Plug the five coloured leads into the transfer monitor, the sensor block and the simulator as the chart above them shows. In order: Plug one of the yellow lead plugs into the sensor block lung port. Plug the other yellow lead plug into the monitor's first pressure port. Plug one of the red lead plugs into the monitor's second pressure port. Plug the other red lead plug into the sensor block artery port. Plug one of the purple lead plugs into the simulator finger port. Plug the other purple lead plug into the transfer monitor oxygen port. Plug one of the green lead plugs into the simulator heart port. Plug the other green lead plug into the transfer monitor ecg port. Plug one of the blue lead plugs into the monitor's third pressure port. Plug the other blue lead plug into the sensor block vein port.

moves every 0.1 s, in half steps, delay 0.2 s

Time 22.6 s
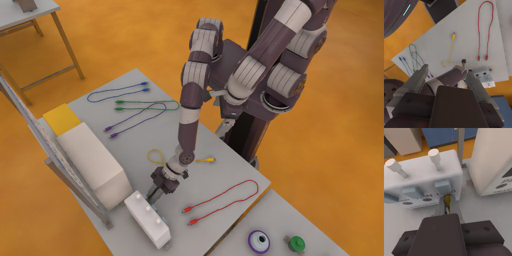C554 R465726329443564448432500574013e506635402 L524656372479597514499514401094e578564403

L510560398452560499500
L513564389446572495500
L513566387440582490500
L515566391439590486500
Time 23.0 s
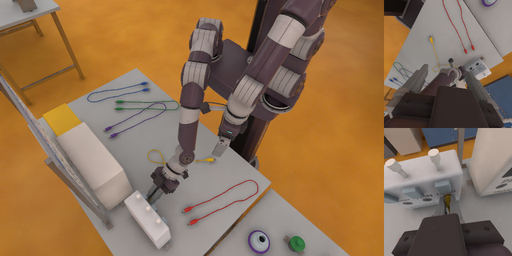C554 R465726329443564448432500574013e506635402 L526668352480598493462485409094e571567393

L512564399437598482500
L508562412437600480500
L504556430439598480500
L505548446441594480500
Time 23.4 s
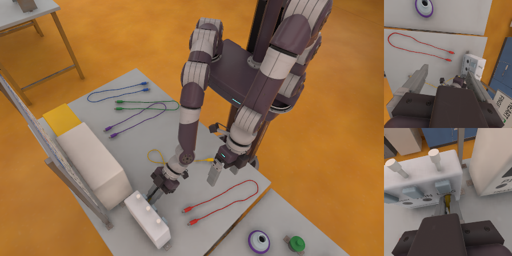C554 R465726329443564448433500574013e506635402 L527683329476591466413464466094e564575379

L498540466443586480500
L493536484449576485500
L492526496455562489500
L492520503462550492500
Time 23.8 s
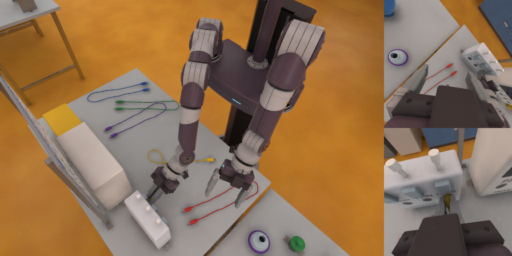C554 R465726329443564448433500574013e506635402 L527693318459578452411479541094e563586367

L494512508470538494500
L496506508480524497500
L498502506490510499500
hold
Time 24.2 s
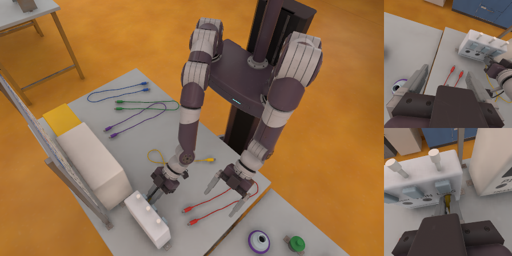C554 R465726329443564448433500574013e506635402 L525698318447568450430498571094e564592362

hold
L502498502500500500500
hold
R500498502500500500500
hold
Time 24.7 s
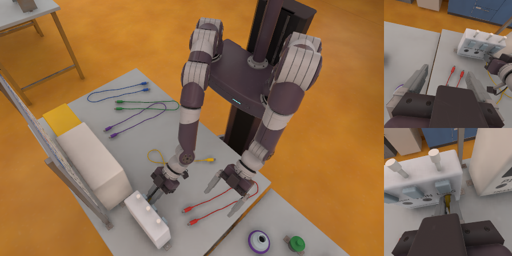C554 R465726329443564448432500574013e506635402 L525698318446567449432500573094e564593362

hold
hold
R500498502500500500515
hold
